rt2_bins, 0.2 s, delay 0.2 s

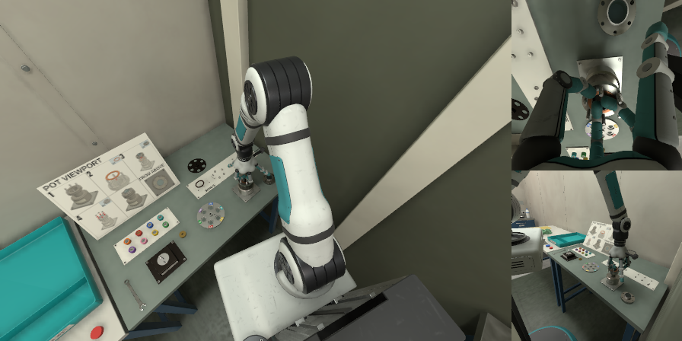R 531 -26 104, 4 -5 -100, -78 63 -6, 13, tips 0 -15 133, 100 -33 140, 9 12 132, -8 11 132, -100 -33 140. Camera 10 157 885, 55 -24 -80, -40 -92 0

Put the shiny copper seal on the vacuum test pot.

0 128 128 128 129 129 128 233 128 128 128 134 126 123 128 128 128 128 128 128 122 126 123
